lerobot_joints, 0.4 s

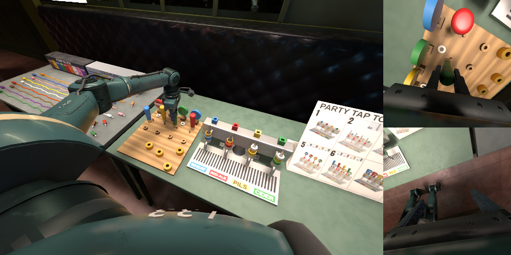R joints 9 111 12 121 -61 97 -147, 309 -368 384, 0 0 -100, 0 -100 0, 110. L joints 68 49 -78 59 80 -79 -60, 547 420 85, 0 0 -100, -94 -35 0, 30. Torso joints 436. Base. Head 32 45. Camera 99 43 586, 60 37 -71, 52 -85 0
{"right_j1.pos": 8.8, "right_j2.pos": 110.9, "right_j3.pos": 12.4, "right_j4.pos": 121.1, "right_j5.pos": -61.0, "right_j6.pos": 96.7, "right_j7.pos": -146.6, "right_grip.pos": 100, "left_j1.pos": 68.3, "left_j2.pos": 48.9, "left_j3.pos": -78.0, "left_j4.pos": 59.1, "left_j5.pos": 80.0, "left_j6.pos": -79.1, "left_j7.pos": -60.0, "left_grip.pos": 27, "t1.pos": 436.1, "forward.pos": 0.0, "left.pos": 0.0, "turn_left.pos": 0.0, "pan.pos": 31.6, "tilt.pos": 45.0}

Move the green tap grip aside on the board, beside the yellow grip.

{"right_j1.pos": 9.0, "right_j2.pos": 110.8, "right_j3.pos": 12.3, "right_j4.pos": 121.1, "right_j5.pos": -61.1, "right_j6.pos": 96.7, "right_j7.pos": -146.5, "right_grip.pos": 100, "left_j1.pos": 68.8, "left_j2.pos": 49.3, "left_j3.pos": -77.8, "left_j4.pos": 60.0, "left_j5.pos": 80.0, "left_j6.pos": -79.9, "left_j7.pos": -59.6, "left_grip.pos": 0, "t1.pos": 436.1, "forward.pos": -0.1, "left.pos": 0.0, "turn_left.pos": 0.0, "pan.pos": 31.5, "tilt.pos": 45.0}
